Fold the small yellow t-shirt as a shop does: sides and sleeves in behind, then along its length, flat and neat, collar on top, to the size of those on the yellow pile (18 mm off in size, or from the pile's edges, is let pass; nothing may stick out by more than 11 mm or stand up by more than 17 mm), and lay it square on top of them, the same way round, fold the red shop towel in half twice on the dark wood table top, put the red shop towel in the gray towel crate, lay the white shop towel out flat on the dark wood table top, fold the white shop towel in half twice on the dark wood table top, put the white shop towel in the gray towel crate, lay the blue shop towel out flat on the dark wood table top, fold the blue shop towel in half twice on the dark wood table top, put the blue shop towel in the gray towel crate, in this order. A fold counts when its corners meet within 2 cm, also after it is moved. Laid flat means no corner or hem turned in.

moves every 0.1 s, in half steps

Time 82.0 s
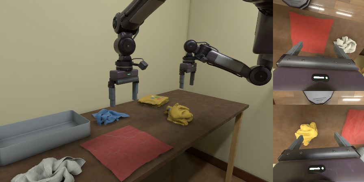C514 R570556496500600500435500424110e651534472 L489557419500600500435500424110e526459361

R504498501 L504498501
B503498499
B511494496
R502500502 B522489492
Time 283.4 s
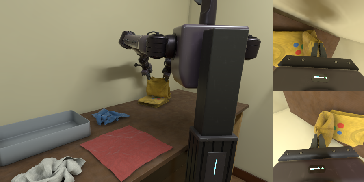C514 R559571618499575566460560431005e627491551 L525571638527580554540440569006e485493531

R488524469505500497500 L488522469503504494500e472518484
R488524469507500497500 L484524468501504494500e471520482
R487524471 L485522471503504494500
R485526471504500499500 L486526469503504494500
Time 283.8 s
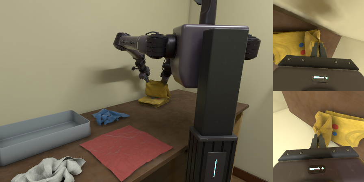C514 R556577612500573569461563433005e623494551 L521577631532577555539437567006e477495526

R487526471505500497500 L488526469503502493500
R490520476505500497500 L490520476503502494500
R493514482 L493514482501502496500
R500506490502500500500
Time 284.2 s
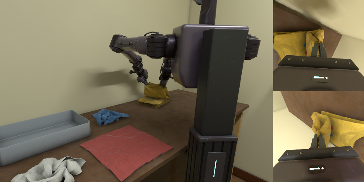C514 R553581608501571570462565434005e619497550 L519582627536575555537434566006e472499522

L501500496
hold
hold
hold
hold
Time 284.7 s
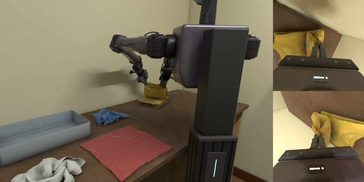C514 R553581608501571570462566435005e619497551 L519582627536575555537434566006e472499521

L502496500
L504496501
R502498498
hold
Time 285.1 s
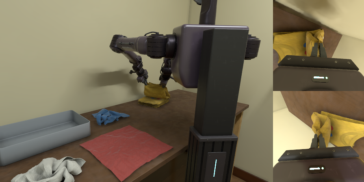C514 R553581608501571571462566435005e619497551 L519581627536575555537434566006e472499522

hold
R498504489502500498500 L498504491
R493512482 L493512484502502498500
R490522478504502499500 L488520475503504494500
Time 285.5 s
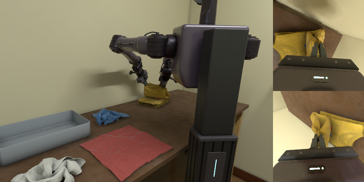C514 R552583606501570571463566435005e617498550 L518583626537575555538434565006e471499521

R489526473505502497500 L485526471503504494500
R485526471505500497500e467520492 L487526471503504494500
R487526471505500497500e467520490 L487526473503502494500
R491526474505502497500e467522490 L489526473503504494500
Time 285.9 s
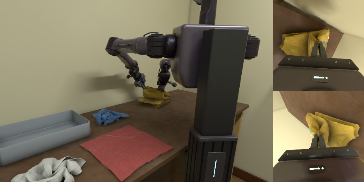C514 R549589601503568573464569437005e611503548 L515589621541572556536431563006e467503516

R491526474505502497500e470528488 L491524474503504494500
R490522478505500497500e482536490 L490522478503504494500
R492522478505500497500e484538489 L492522480503504494500
R494520480505502497500e482534488 L492520480503502494500
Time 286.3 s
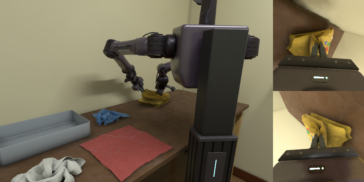C514 R546595596506566575465572440005e607509546 L512595616546569556535428560006e464506513

R493520482e486532489 L492520480503502496500
R493518482504500499500e488534488 L493520482503502496500
R493518482505500497500e486532487 L493518484503502496500
R495518485e487530485 L493518484503502496500
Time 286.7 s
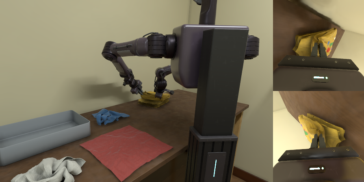C514 R544599593507564577467574442005e604516544 L510599612549567556534426559006e463509510

R494516487504502499500e488526488 L495516485503502496500
R496516487504500499500e490526488 L497516485503502496500
R498514487505500497500e490524488 L498512489503502496500
R500510490e494520491 L498510491503502496500
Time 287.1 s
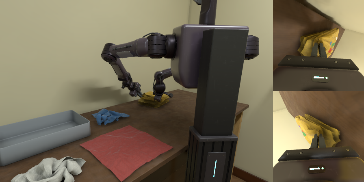C514 R543603590509561578468576444005e602522542 L509603610552564557532424557006e462512509

R499506494e496516491 L499504494
L501502496
hold
hold
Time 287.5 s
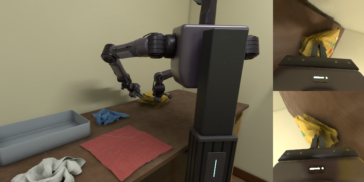C514 R543604590509561579468576444005e603524541 L508604609552563557532423556006e462513509

hold
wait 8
R501498494 L501498494
R500498492e499510496 L500498492
R498498487e501516494 L496498489
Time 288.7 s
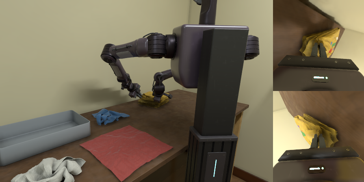C514 R542604589509561579468576444005e603524541 L508604609552563557532424556006e462513508

R499500485e501516494 L494498487
R496498487e498514491 L494498487
R494498487e496514491 L496498487
R496498487e498514491 L496498487
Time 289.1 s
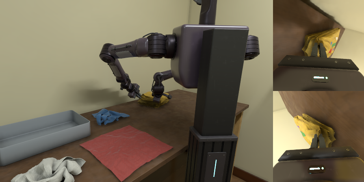C514 R541604586509561579468577444005e603528540 L507604606552563557532424556006e460512506

R498498491e499512494
R501498494 L499496496
L503496496
hold
